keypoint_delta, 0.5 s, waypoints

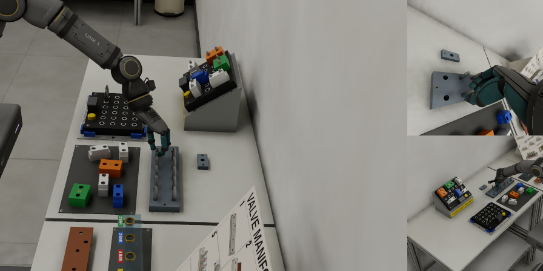R -53 826 1183, 0 100 0, 74 0 -67, 16, tips 13 25 105, 18 54 106, 3 53 105. Base. Camera 880, 4 55 84, 100 -8 0

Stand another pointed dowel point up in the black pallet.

R499513500505501496498501502t500503500i500497500m500498500 B500500500
